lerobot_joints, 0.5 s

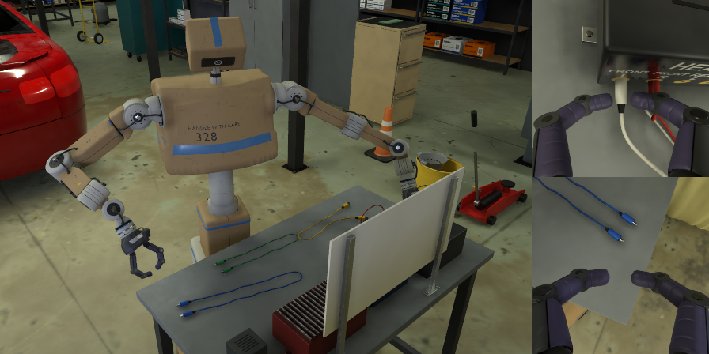R joints 7 62 -22 114 -49 -19 153, 382 -311 101, 47 39 -79, 64 -77 0, 22, tips 0 -19 130, 0 19 131. L joints 2 59 5 49 -49 0 154, 373 672 41, 60 1 -80, 36 -90 25, 18, tips 0 19 130, 0 -16 131. Torso joints 631. Base. Camera 1568 -352 1054, -83 29 -48, 33 94 -1
{"right_j1.pos": 6.7, "right_j2.pos": 62.4, "right_j3.pos": -22.4, "right_j4.pos": 113.8, "right_j5.pos": -48.6, "right_j6.pos": -18.7, "right_j7.pos": 153.1, "right_grip.pos": 17, "right_thumb_x.pos": 0.0, "right_thumb_y.pos": -19.3, "right_thumb_z.pos": 130.0, "right_index_x.pos": 0.0, "right_index_y.pos": 18.9, "right_index_z.pos": 130.7, "left_j1.pos": 2.5, "left_j2.pos": 59.4, "left_j3.pos": 5.1, "left_j4.pos": 49.3, "left_j5.pos": -48.6, "left_j6.pos": 0.0, "left_j7.pos": 154.3, "left_grip.pos": 14, "left_thumb_x.pos": 0.0, "left_thumb_y.pos": 18.5, "left_thumb_z.pos": 129.9, "left_index_x.pos": 0.0, "left_index_y.pos": -15.6, "left_index_z.pos": 130.7, "t1.pos": 631.1, "forward.pos": 0.0, "left.pos": 0.0, "turn_left.pos": 0.0}

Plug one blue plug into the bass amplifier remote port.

{"right_j1.pos": 7.0, "right_j2.pos": 62.3, "right_j3.pos": -22.5, "right_j4.pos": 113.8, "right_j5.pos": -48.8, "right_j6.pos": -18.6, "right_j7.pos": 153.3, "right_grip.pos": 17, "right_thumb_x.pos": 0.0, "right_thumb_y.pos": -19.4, "right_thumb_z.pos": 129.8, "right_index_x.pos": 0.0, "right_index_y.pos": 18.9, "right_index_z.pos": 130.1, "left_j1.pos": -14.9, "left_j2.pos": 53.7, "left_j3.pos": 26.0, "left_j4.pos": 82.6, "left_j5.pos": -59.2, "left_j6.pos": -13.1, "left_j7.pos": 158.5, "left_grip.pos": 17, "left_thumb_x.pos": 0.0, "left_thumb_y.pos": 19.5, "left_thumb_z.pos": 129.9, "left_index_x.pos": 0.0, "left_index_y.pos": -18.6, "left_index_z.pos": 130.7, "t1.pos": 630.1, "forward.pos": 0.3, "left.pos": -0.1, "turn_left.pos": 0.0}
